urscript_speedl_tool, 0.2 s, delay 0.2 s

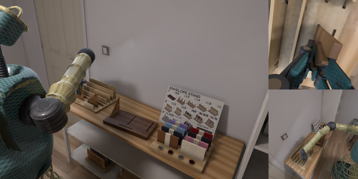R -473 877 1624, 0 100 0, -60 0 -80, 6. Base. Camera 1744, 1 45 89, 100 -3 0

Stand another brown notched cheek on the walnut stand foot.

speedl(in_tool([0.000, -0.001, -0.060, 0.00, 0.00, 0.00]), a=5)
rq_move(255)
set_base([0.000, 0.000, 0.00])
